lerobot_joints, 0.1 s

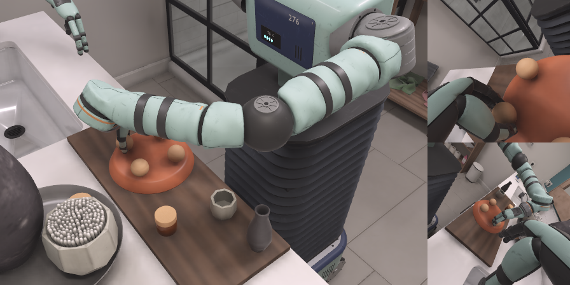R joints 103 88 -90 93 -63 85 88, 481 -298 197, 0 0 -100, 7 100 0, 81, tips 13 -10 103, 18 89 104, 3 90 105. L joints 90 23 -70 61 144 -89 -45, 505 -60 62, 0 0 -100, 52 86 1, 30, tips 14 -17 104, 18 -60 105, 3 -59 105. Torso joints 228. Base. Camera 771 604 696, -45 -58 -68, -79 61 0
{"right_j1.pos": 103.2, "right_j2.pos": 88.3, "right_j3.pos": -90.1, "right_j4.pos": 92.7, "right_j5.pos": -63.4, "right_j6.pos": 84.7, "right_j7.pos": 87.5, "right_grip.pos": 100, "right_thumb_x.pos": 12.6, "right_thumb_y.pos": -10.3, "right_thumb_z.pos": 103.3, "right_index_x.pos": 17.8, "right_index_y.pos": 89.0, "right_index_z.pos": 104.3, "right_middle_x.pos": 3.4, "right_middle_y.pos": 89.6, "right_middle_z.pos": 105.3, "left_j1.pos": 90.0, "left_j2.pos": 22.9, "left_j3.pos": -69.8, "left_j4.pos": 60.8, "left_j5.pos": 143.7, "left_j6.pos": -89.1, "left_j7.pos": -44.7, "left_grip.pos": 37, "left_thumb_x.pos": 14.0, "left_thumb_y.pos": -17.2, "left_thumb_z.pos": 104.4, "left_index_x.pos": 17.6, "left_index_y.pos": -60.3, "left_index_z.pos": 105.0, "left_middle_x.pos": 3.1, "left_middle_y.pos": -59.1, "left_middle_z.pos": 104.6, "t1.pos": 228.2, "forward.pos": 0.0, "left.pos": 0.0, "turn_left.pos": 0.0}

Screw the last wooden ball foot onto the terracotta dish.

{"right_j1.pos": 103.4, "right_j2.pos": 88.3, "right_j3.pos": -90.1, "right_j4.pos": 92.7, "right_j5.pos": -63.4, "right_j6.pos": 84.9, "right_j7.pos": 87.6, "right_grip.pos": 100, "right_thumb_x.pos": 12.6, "right_thumb_y.pos": -10.3, "right_thumb_z.pos": 103.3, "right_index_x.pos": 17.8, "right_index_y.pos": 89.0, "right_index_z.pos": 104.3, "right_middle_x.pos": 3.4, "right_middle_y.pos": 89.6, "right_middle_z.pos": 105.3, "left_j1.pos": 90.1, "left_j2.pos": 14.0, "left_j3.pos": -62.7, "left_j4.pos": 46.6, "left_j5.pos": 148.8, "left_j6.pos": -110.9, "left_j7.pos": -53.5, "left_grip.pos": 20, "left_thumb_x.pos": 13.5, "left_thumb_y.pos": -19.2, "left_thumb_z.pos": 104.4, "left_index_x.pos": 17.0, "left_index_y.pos": -58.7, "left_index_z.pos": 105.0, "left_middle_x.pos": 2.6, "left_middle_y.pos": -58.6, "left_middle_z.pos": 104.6, "t1.pos": 227.4, "forward.pos": 0.0, "left.pos": 0.1, "turn_left.pos": 0.0}
